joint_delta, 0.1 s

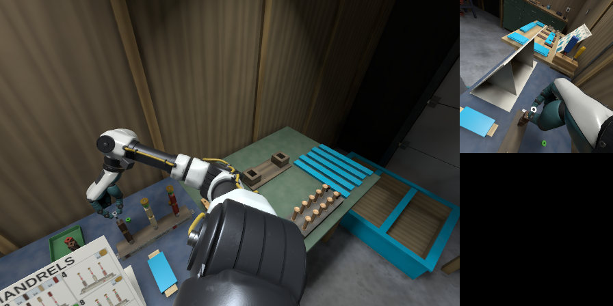R joints 17 51 94 87 -91 -35, 427 -376 1015, -20 17 -97, 65 76 0, 2, tips 16 34 124, 16 57 125, 6 44 68, -10 41 61, -22 40 55. Torso joints 446. Base. Head -79 40. Camera 8 -89 1559, 15 -75 -64, -98 -20 0

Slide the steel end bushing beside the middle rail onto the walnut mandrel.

R499499499499501499498t500505499i500495499m500500500r500500500l500500500 B500500500 E501500
